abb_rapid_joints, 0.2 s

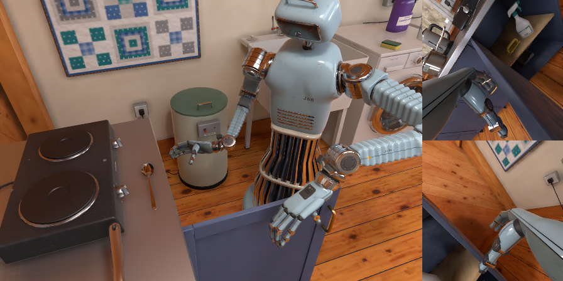R joints -30 19 -5 99 93 54 25, 275 -473 595, 96 -9 -26, -9 -100 0, 99, tips 16 31 129, 25 147 127, 6 147 127, -12 147 123, -27 150 106. L joints 81 73 -73 112 66 -48 15, 590 136 785, 1 31 -95, -68 70 22, 108, tips 16 -23 126, 25 -155 127, 6 -155 127, -11 -156 122, -28 -156 103. Torso joints 243. Camera 1170 176 1512, -70 -38 -60, -46 89 -3
T_ROB_R: MoveAbsJ [-30.4,18.9,-4.8,99.4,93.5,53.8,24.8], vmax, fine, tool0;
T_ROB_R: g_MoveTo 99.4;
T_ROB_R: Set_thumb [16.2,30.9,128.5];
T_ROB_R: Set_index [24.9,146.9,127.4];
T_ROB_R: Set_middle [6.2,146.8,126.9];
T_ROB_R: Set_ring [-11.7,147.4,122.6];
T_ROB_R: Set_little [-27.5,150.0,105.8];
T_ROB_L: MoveAbsJ [80.7,72.5,-72.8,112.1,65.6,-47.5,15.3], vmax, fine, tool0;
T_ROB_L: g_MoveTo 108.0;
T_ROB_L: Set_thumb [16.1,-22.9,126.4];
T_ROB_L: Set_index [24.8,-155.2,127.3];
T_ROB_L: Set_middle [6.5,-155.1,127.3];
T_ROB_L: Set_ring [-11.4,-155.9,122.4];
T_ROB_L: Set_little [-28.0,-155.7,103.1];
Set_torso [242.7];

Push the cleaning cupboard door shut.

T_ROB_R: g_MoveTo 99.6;
T_ROB_R: Set_thumb [16.1,30.6,128.5];
T_ROB_R: Set_index [24.4,146.6,126.5];
T_ROB_R: Set_middle [6.1,146.8,126.9];
T_ROB_R: Set_ring [-11.6,146.8,122.9];
T_ROB_R: Set_little [-28.3,149.5,105.8];
T_ROB_L: MoveAbsJ [80.7,71.7,-72.5,114.9,64.1,-49.7,19.0], vmax, fine, tool0;
